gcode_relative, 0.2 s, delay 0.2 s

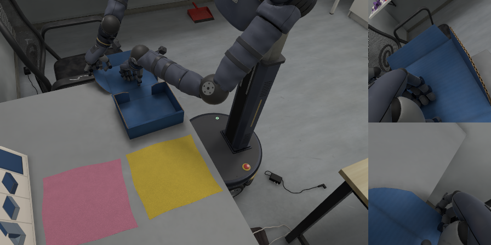R 580 -189 818, -11 -1 -99, 99 12 -11, 23, tips 16 21 107, 16 75 109, 6 43 73, -10 40 66, -21 39 60. L 444 -99 818, -2 4 -100, -22 97 4, 28, tips 15 -25 125, 21 -68 125, 4 -68 125, -13 -69 121, -28 -70 109. Base. Camera 621 798 1633, -27 -58 -77, -93 36 6

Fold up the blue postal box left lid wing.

T1 G91 G1 X-10.2 Y-0.4 Z6.7 A-0.1 B0.8 C-0.1 S18.6
T1 M100 (index) 0.5 -0.8 -1.0
T2 G91 G1 X0.0 Y0.0 Z0.0 A0.0 B0.0 C0.0 S31.7
T2 M100 (middle) 0.0 -1.0 0.4
